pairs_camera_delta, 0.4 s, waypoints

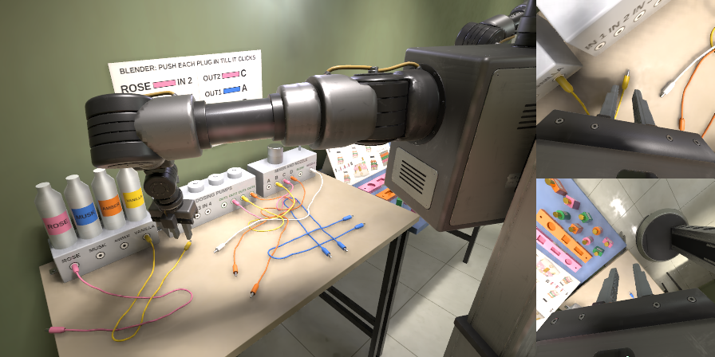R 535 -105 939, 2 89 45, 22 44 -87, 26. L -239 156 874, 6 75 66, 99 5 -14, 25. Camera 590, -2 -89 -45

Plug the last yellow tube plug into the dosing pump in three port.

R: position x=+0 y=+0 z=+0 | L: position x=+3 y=+36 z=+31 rotation rx=+0.2 ry=+1.2 rz=+1.0
